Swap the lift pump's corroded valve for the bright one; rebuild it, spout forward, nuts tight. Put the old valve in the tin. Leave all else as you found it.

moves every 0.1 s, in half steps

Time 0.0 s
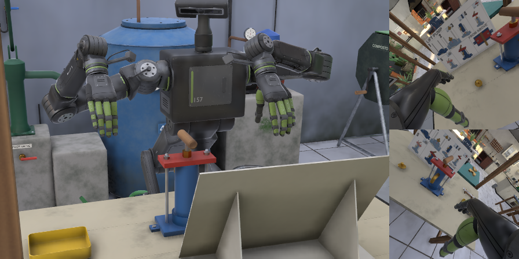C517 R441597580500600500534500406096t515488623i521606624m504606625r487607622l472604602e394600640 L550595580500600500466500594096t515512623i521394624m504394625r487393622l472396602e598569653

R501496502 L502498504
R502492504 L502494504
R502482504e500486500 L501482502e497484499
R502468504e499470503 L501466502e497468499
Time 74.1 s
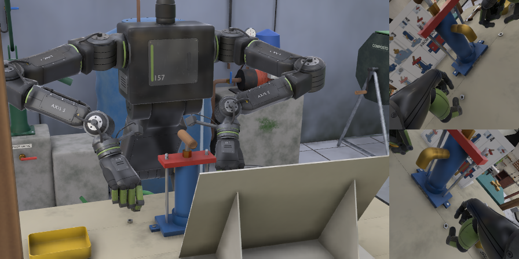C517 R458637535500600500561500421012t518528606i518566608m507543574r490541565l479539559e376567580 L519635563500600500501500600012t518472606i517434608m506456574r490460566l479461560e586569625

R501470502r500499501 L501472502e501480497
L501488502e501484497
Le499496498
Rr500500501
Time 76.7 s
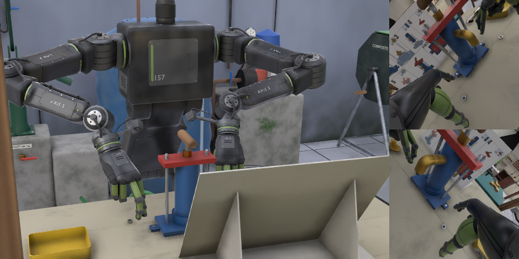C517 R458635535500600501562500421096t516488623i523604625m506606626r490540566l479539560e375566580 L519633563500600500501500600096t515513623i523399626m506394625r490460566l479461560e586566624

hold
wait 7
R498486501t499509501i500491500m500491499 L503486501500504500500t500486502i500507500m500510501
R495472498t499512501i500489500m500488499 L504470500500510500500t500483502i500509500m500513501
R487452493t500508501i500493500m500489500 L507444496498520501500m500512500
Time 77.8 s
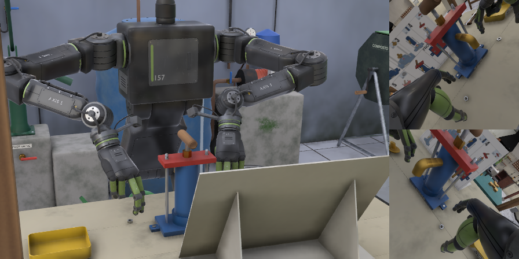C517 R457631535500600501561500421083t515497624i523594625m506597625r490540566l479539560e375565581 L519629563500600500507500600079t516499625i523407626m506404626r490460566l479461560e587564625

R483436489498502501500t500505500i500498500 L511424494498528501500t499490499i500508499m500511499
R479418486498504501500t500506501i500498501m500497501r500500499e493488508 L514408492500534500500t499491499i500510499m500511499e520432521
R477408483500504500500t500501500i500499500m500499500r500499500e485466510 L516400491501536502500t500489500i500511500m500512500
R473406483500504500500t500501500r500499500 L515396490501538502500t500488500i500512500m500512500
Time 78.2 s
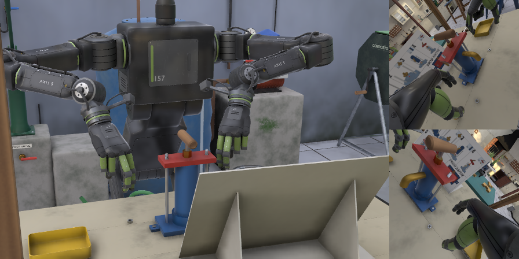C517 R453613531500600500560500420077t515501625i523593626m506593626r490540566l479539560e371560584 L522610561500600500531500595055t515487624i523418625m506418625r490460566l479461560e591551629

R473404480t500499500r500500501 L513394491500538500500t500499500i500501500m501500500
R478416485501502502500 L513398491500538500500t500495500i500503500m500501500r500500499l500499499
R482426487501504502500r500501500 L509402488500540500500t500498500i500504500m500505500r500500501l500499500
R486446491 L498416483501540502500i500505500m500505500
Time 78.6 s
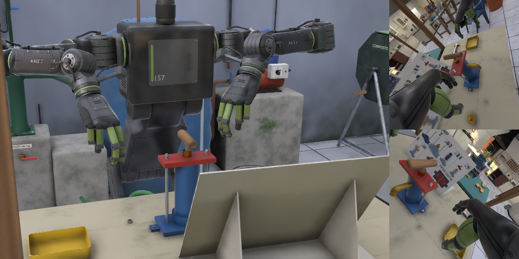C517 R448597528500600500558500418078t515501625i523594625m506593625r490540566l479539560e369554586 L524588558500600500557500582044t515482624i523423625m506423625r490460566l479461559e592543633

R493466495 L481434474501538502500t500498500i500504500m500505500r500500501l500500501
R496484497 L459458463500538500500t500496500m500501500l500501500
L441476454500538500500t501490498i500505499m500504499r500500497l500500498
L431488448500538500500t500498500i500502500m500501500r500500499l501500500e426508431
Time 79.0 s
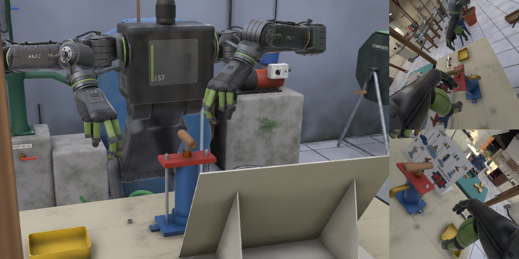C517 R447594527500600500558500418078t515501625i523594625m506593625r490540566l479539560e369554586 L514580549500600501578500563034t515476624i523428625m506426625r490460565l478461559e583543623

R502496504 L430492447498538501500t500503500i500499500e418510433
L431494448497538499500r500500501l500500501e409510436
L436498453498536501500r500500501e402512441
L446506463498528501500
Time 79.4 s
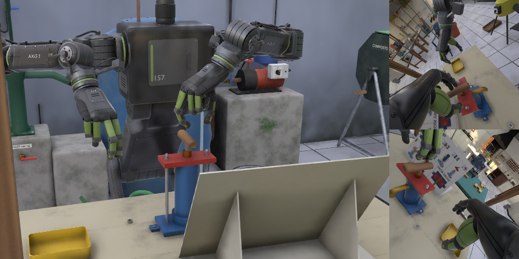C517 R447594527500600500558500418078t515501625i523594625m506593625r490540566l479539560e369553586 L501580539500600501591500542040t515481624i523426625m506426625r490460566l479461560e564545609

L462514473498520501500
L481526485497512499500
L494536497
R502498504 L501534502
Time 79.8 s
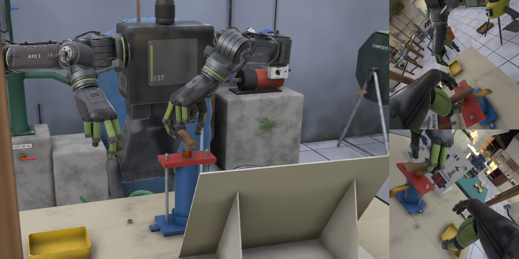C517 R447594527500600500558500418078t515501625i523594625m506593625r490540566l479539560e369553586 L495587535500600500595500533040t515481624i523426625m506426625r490460566l478461560e555549605

L502528504500500500500
L501518502
L499510503
hold
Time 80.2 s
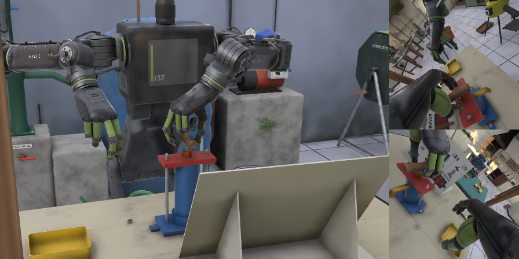C517 R447594527500600500558500418078t515501625i523594625m506593625r490540566l479539560e369554586 L495590534500600500595500533040t515481624i523426625m506426625r490460566l478461560e556551605

hold
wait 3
Lt500495500i500505500m500504500
hold
Lt500495500m500505500
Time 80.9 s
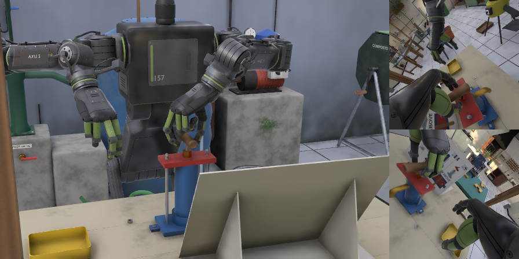C517 R447594527500600500558500418078t515501625i523594625m506593625r490540566l479539560e369554586 L495590534500600500595500533034t515478624i523429625m506429625r490460566l478461560e556551605

Lt500496500i500505500m500504500
Lt500496500i500505500m500504500
Lm500504500
Lt500496500i500505500m500504500
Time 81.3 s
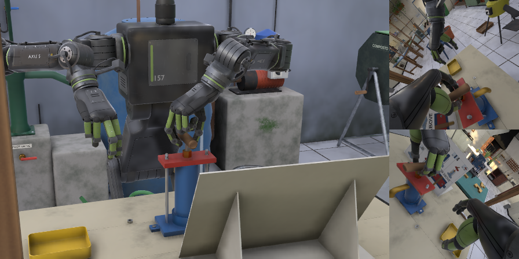C517 R447594527500600500558500418078t515501625i523594625m506593625r490540566l479539560e369554586 L495590534500600500595500533025t515474624i523434625m506433625r490460566l478461560e556551605

Lt500496500i500505500m500504500
Lt500496500i500505500m500504500
Lt500501500i500505500m500505500
Li500501500m500505500
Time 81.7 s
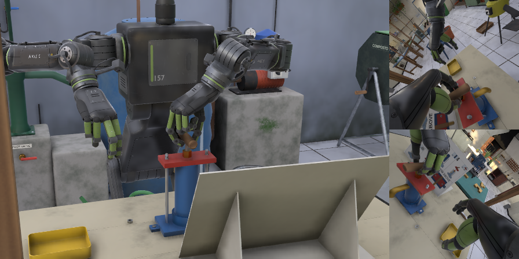C517 R447594527500600500558500418078t515501625i523594625m506593625r490540566l479539560e369554586 L495590534500600500595500533017t515471625i524439626m506438625r490460566l478461560e556551605

Lt500498500i500502500m500500499
Lt501484496i499507497m500505497r500500499l501500499
Lt503471490i498514495m499511494r500500497l501500497
Lt504464484i497518492m499516492
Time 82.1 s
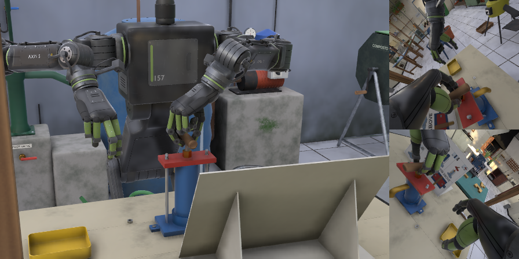C517 R447594527500600500558500418078t515501625i523594625m506593625r490540566l479539560e369554586 L495591534500600500595500533013t515468624i524440625m506440624r490460565l479461559e556552605

Lm499516492r500500497
Li497517493m499515493r500500497l500500498
Lt502477489i497515494m500510496l501500498
Lr500500497l501499498
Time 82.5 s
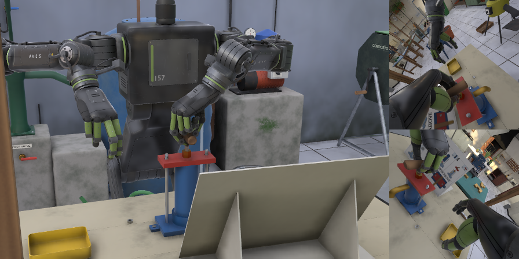C517 R447594527500600500558500418078t515501625i523594625m506593625r490540566l479539560e369554586 L496591534501600500594499533000t516459622i524445624m505447622r490460561l479461556e556552605

Lt502476488r500500497l500499498
Li496515493m499508496l500500498
L496490505r500499497l500500498
L497482504
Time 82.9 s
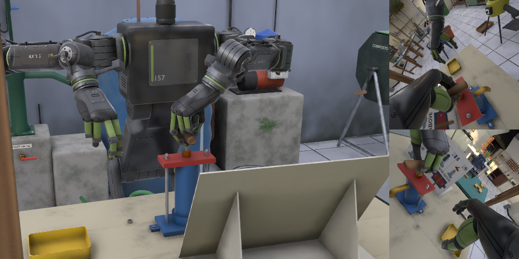C517 R447594527500600500558500418078t515501625i523594625m506593625r490540566l479539560e369554586 L496591535501600500594499533000t516460622i523445624m505448623r490460558l479460553e556551605

L497468504
L496456502t502476488i498516493r499499499l500499499
L498448501
L499444503
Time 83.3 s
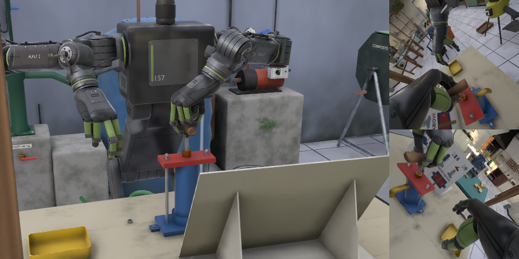C517 R447594527500600500558500418078t515501625i523594625m506593625r490540566l479539560e369554586 L496584534501600500594499533000t517460622i525446624m505448622r490459557l478459552e555548605

L497448504t500475488i495515493r500498499l500499499e487472500
L497456504e488474502
L497462504
L497462504
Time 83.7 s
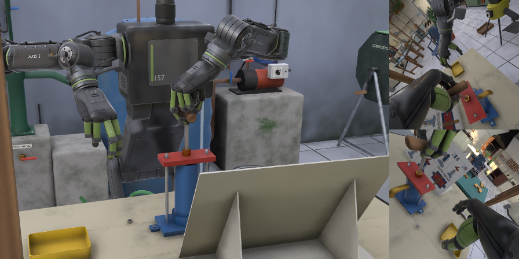C517 R447594527500600500558500418078t515501625i523594625m506593625r490540566l479539560e369553586 L496577534501600501594499533000t516460622i525445624m505448623r490457556l478458551e553544605

L500458504
L501450506
L500448504e482468505
L500448504e480466506
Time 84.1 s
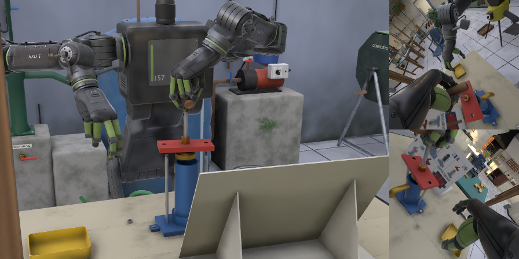C517 R447594527500600500558500418078t515501625i523594625m506593625r490540566l479539560e369553586 L496570534500600500594499533000t515459622i525446624m505447623r490457556l478458551e551539605

L503458505t502478489i495516493e485476506
L508472507t503476488i495518492m500511494e494488506
L517480511e506496506
L526480515e516496509
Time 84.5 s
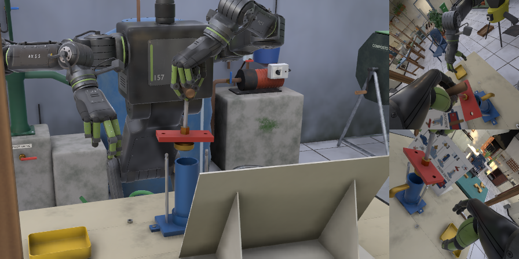C517 R447594527500600500558500418078t515501625i523594625m506593625r490540566l479539560e369553586 L497564535500600500595500533000t513458621i520444624m503449622r490457556l478458551e551535606

L535472519i500519492e525492514
L545464524e532488517
L554458528e536486521
L561456533m503507496e538486525
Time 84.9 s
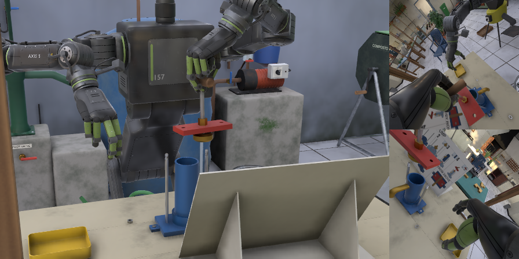C517 R447594527500600500558500418078t515501625i523594625m506593625r490540566l479539560e369553586 L506558539500600500594500533000t515458622i516441625m503451622r490457556l478458551e559533609

L565452536t501476488i503527488m502505497e538480527
L567452536i503526489e538484527
R507494505 L566450535t498476488i500527487m500505497e533484528
R519496506 L567452532t499475488i497524489m500508496e530486527
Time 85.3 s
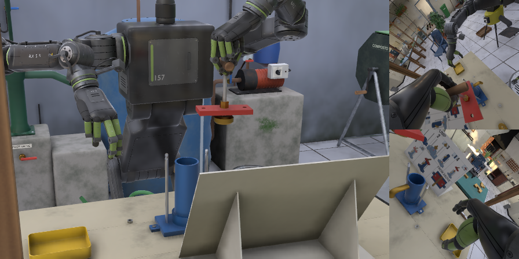C517 R447594527500600500558500418078t515501625i523594625m506593625r490540566l479539560e369553586 L518551545500600500595500533000t514459622i522444625m505449623r490457556l478458551e568530616

R541496508 L568452534e526486527
R564496513 L566452535i496519490m500508495e523486526
R580496518 L563456532t505474487e518486525
R587494519497500499500 L555456530i496517492m499507496e513482520
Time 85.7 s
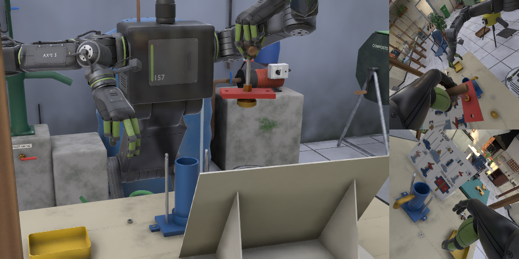C517 R457594528500600501558501418078t515501625i523594625m506593625r490540566l479539560e377552579 L533542551500600500595500533000t511459622i523446625m506449623r490457556l478458551e575527621

R588496521 L546464525t506473487i497520491m499508496e506486515
R588494521 L536470521i495522490m499509496e504490512
R589494518 L526476518t508473488i493516493m499510495e499494507
R589494518 L518480513e497494504
